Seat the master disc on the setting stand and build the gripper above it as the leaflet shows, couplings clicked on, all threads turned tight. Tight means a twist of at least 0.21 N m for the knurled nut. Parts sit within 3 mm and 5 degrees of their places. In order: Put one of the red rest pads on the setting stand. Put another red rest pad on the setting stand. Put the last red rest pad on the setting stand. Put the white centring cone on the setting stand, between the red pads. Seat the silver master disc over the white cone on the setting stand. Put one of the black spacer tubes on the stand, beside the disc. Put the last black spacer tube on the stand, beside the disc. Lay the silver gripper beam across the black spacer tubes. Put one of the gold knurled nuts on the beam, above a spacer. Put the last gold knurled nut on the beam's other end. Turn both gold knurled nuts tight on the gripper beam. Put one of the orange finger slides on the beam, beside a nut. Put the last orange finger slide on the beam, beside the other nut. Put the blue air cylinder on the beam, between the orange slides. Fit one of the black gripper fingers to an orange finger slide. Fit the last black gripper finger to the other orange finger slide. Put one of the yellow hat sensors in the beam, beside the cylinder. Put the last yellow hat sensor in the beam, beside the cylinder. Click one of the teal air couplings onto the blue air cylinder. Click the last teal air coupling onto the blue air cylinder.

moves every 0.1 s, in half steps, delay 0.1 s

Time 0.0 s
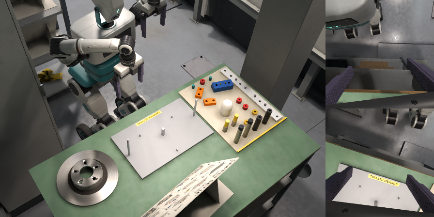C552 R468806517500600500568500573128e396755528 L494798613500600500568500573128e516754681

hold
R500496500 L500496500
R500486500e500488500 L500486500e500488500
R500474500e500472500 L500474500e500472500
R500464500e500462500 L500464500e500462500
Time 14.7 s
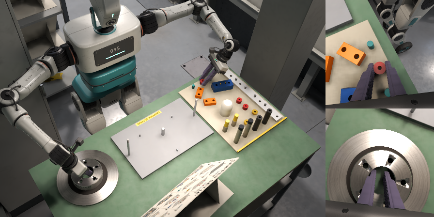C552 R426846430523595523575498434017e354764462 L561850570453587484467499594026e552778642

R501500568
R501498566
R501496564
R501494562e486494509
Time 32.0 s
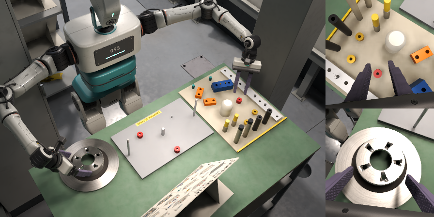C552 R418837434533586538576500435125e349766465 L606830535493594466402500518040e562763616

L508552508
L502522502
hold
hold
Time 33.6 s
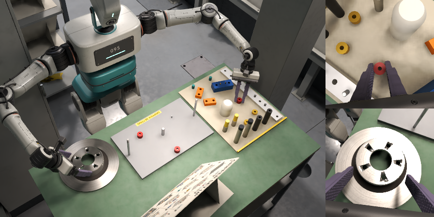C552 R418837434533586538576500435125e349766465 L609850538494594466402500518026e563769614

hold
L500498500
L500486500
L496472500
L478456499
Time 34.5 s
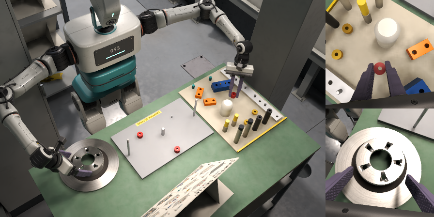C552 R418837434533586538576500435125e349766465 L596840538495594466402501518026e561768623

L394498498
L394500494
L393498488
L395498478
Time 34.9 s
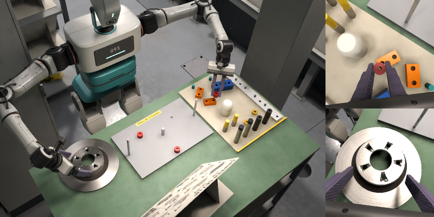C552 R418837434533586538576500435125e349766465 L573839538495594466402501518026e557771632

L399498470
L400498462
L404498456e516470453
L408498448e519462433
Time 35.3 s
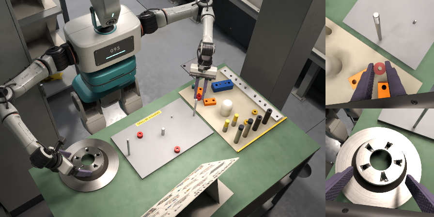C552 R418837434533587538576500435125e349766465 L549839529494594467402500518026e559768626

L413498442
L413500438
L417498435
L423504439
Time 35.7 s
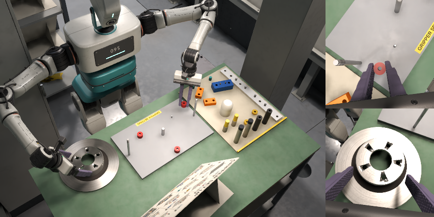C552 R418837434533587538576500435125e349766465 L532838518494594467402500518026e562762612

L434512447
L457520466
L481522487e499498474
L496514498
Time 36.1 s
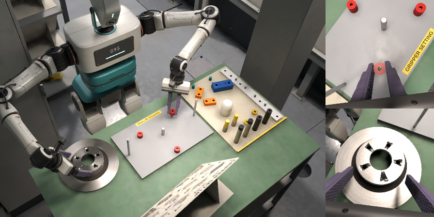C552 R418837434533587538576500435125e349766465 L520841509494594467402500518026e562758593

hold
hold
hold
L502504500
L502508498
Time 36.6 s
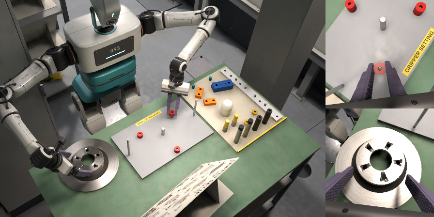C552 R418837434533586538576500435125e349766465 L519843508494594466402500518026e562758592

L502512498
L502514500
L500516500
L500518500
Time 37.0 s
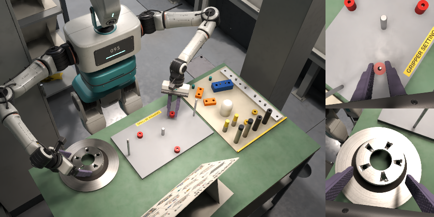C552 R418837434533586538576500435125e349766465 L520845508494594466402500519026e562759592

L500518500
L500514500
L500508500
hold
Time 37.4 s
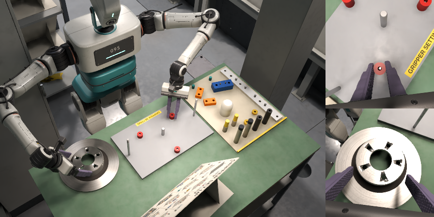C552 R418837434533586538576500435125e349766465 L520849508494594466402500518026e563761591

hold
L500502500500500500510
hold
hold
hold
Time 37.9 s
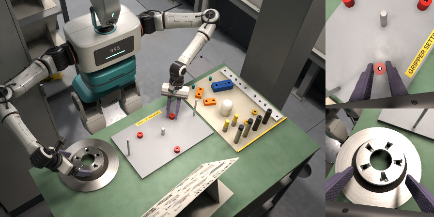C552 R418837434533586538576500435125e349766465 L520849508494594466402500518036e563761591

L500488500
L500466500
L500452500
L500446500
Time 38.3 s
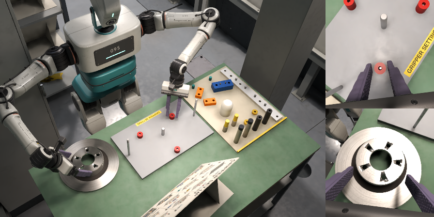C552 R418837434533586538576500435125e349766465 L520844508494594466402500518036e563760592

L504432502e495470518
L510412504e493464526
L522402509e494472538
L539404514e494480544
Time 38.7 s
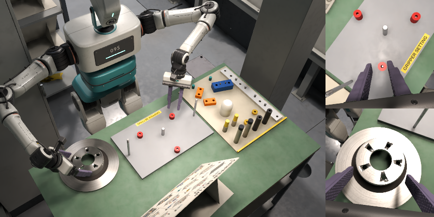C552 R418837434533586538576500435125e349766465 L521827509494594466402500519036e562754596

L553424520
L563452525
L565478525502500500534
L559494522
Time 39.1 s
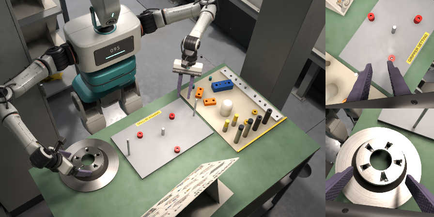C552 R418837434533586538576500435125e349766465 L534813514494594466402500519036e561753607

L563504521
L583506523
L599508522
L605510518e499514518
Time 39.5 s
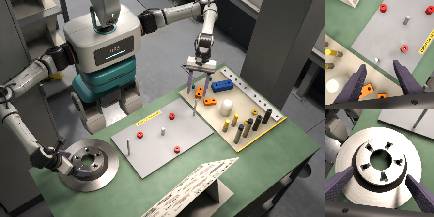C552 R418837434533586538576500435125e349766465 L550813518493594466402500519070e561758615

L608508509e500506504
L608506501e502502494
L606514498e505500478
L604526496e507502470
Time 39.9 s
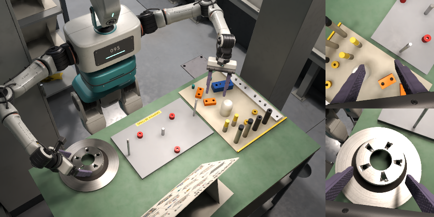C552 R418837434533586538576500435125e349766465 L573815520493594467402499519070e561760616

L584538496
L548548496
L520540497
L506518498
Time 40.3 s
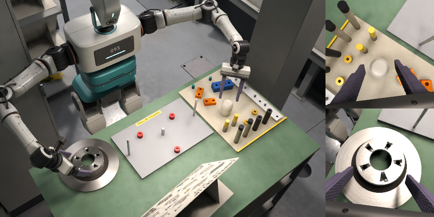C552 R418837434533587538576500435125e349766465 L588824519493594467402499519070e563761611

hold
hold
L500500500
L500512500
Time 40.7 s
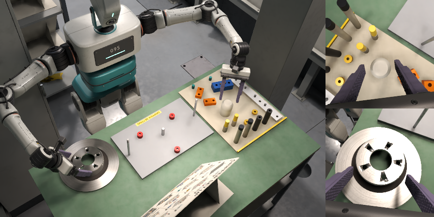C552 R418837434533586538576500435125e349766465 L588825519494594467402500519070e563762611

L502532500
L502548502
L500554502
L500550502
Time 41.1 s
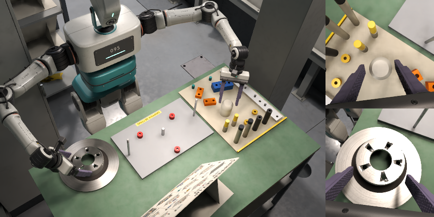C552 R418837434533586538576500435125e349766465 L589834519494594467402500519070e563765611

L500540500
L500524500
L500510500
hold
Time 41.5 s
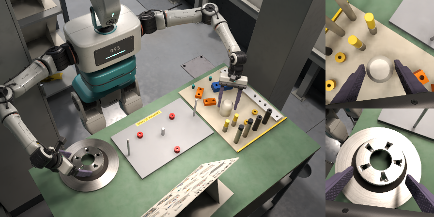C552 R418837434533586538576500435125e349766465 L589840519494594467402500519070e563767610

hold
L500500500500500500460
L500500500500500500460
L500500500500500500460
hold
L500500500500500500460
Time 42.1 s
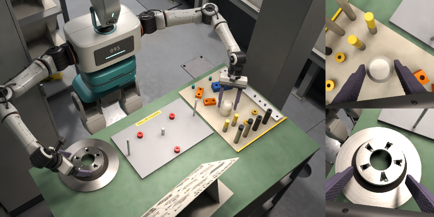C552 R418837434533586538576500435125e349766465 L589840519494594467402500519058e563767610

L500500500500500500490
L500492500500500500490
L500478500500500500490
L490458490
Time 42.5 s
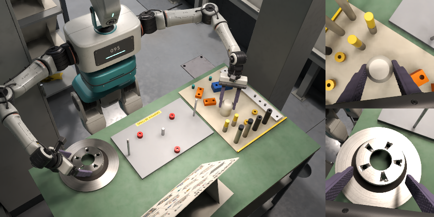C552 R418837434533586538576500435125e349766465 L589839519494594467402500519057e563767610

L471442479e498476494
L448442462e497472486
L426460449e499476474
L413478442e500480462
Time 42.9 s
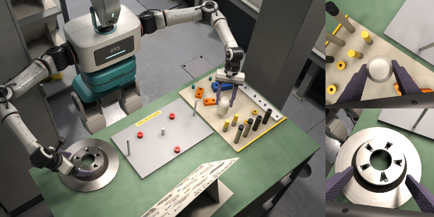C552 R418837434533587538576500435125e349766465 L581829514494594467402500518057e563762609

L411484438e498478458
L409484440498500502500e496474454
L406486446
L404484450
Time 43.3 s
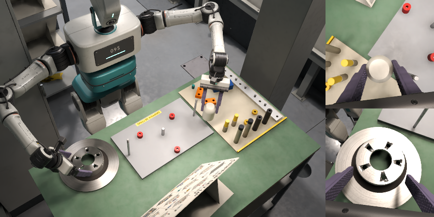C552 R418837434532587538576500435125e349766465 L561825501494594467402500518057e563757600

L402484452
L400484458
L398486462
L398484466e478470443
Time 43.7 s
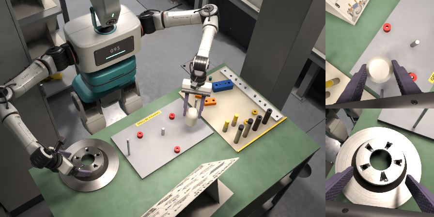C552 R418837434532587538576500435125e349766465 L539822491494594467402500518057e560753588

L397486470e474468441
L399490472e472472441
L405496474
L427506481
